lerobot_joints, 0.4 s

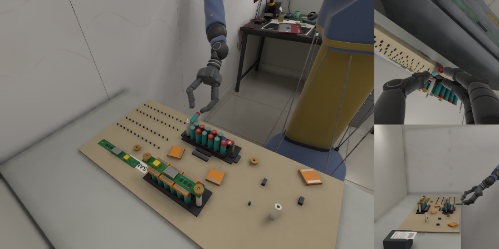R joints 85 101 -128 128 8 -29 -37, 573 -587 49, 81 -2 -59, -25 90 -37, 27, tips 0 -26 177, 15 24 178, -15 24 178. Torso joints 713. Base. Camera 1147 -312 529, -64 -37 -67, -46 88 -5
{"j1.pos": 84.8, "j2.pos": 101.2, "j3.pos": -128.2, "j4.pos": 127.7, "j5.pos": 7.7, "j6.pos": -28.9, "j7.pos": -37.1, "grip.pos": 18, "thumb_x.pos": 0.0, "thumb_y.pos": -25.6, "thumb_z.pos": 176.8, "index_x.pos": 15.2, "index_y.pos": 23.9, "index_z.pos": 177.5, "middle_x.pos": -15.2, "middle_y.pos": 24.1, "middle_z.pos": 177.8, "t1.pos": 712.8, "forward.pos": 0.0, "left.pos": 0.0, "turn_left.pos": 0.0}

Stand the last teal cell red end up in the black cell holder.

{"j1.pos": 81.1, "j2.pos": 96.7, "j3.pos": -139.0, "j4.pos": 125.1, "j5.pos": 36.5, "j6.pos": -23.8, "j7.pos": -35.0, "grip.pos": 18, "thumb_x.pos": 0.0, "thumb_y.pos": -25.4, "thumb_z.pos": 176.1, "index_x.pos": 15.2, "index_y.pos": 23.8, "index_z.pos": 177.4, "middle_x.pos": -15.2, "middle_y.pos": 24.4, "middle_z.pos": 177.8, "t1.pos": 712.8, "forward.pos": 0.0, "left.pos": 0.0, "turn_left.pos": 0.0}
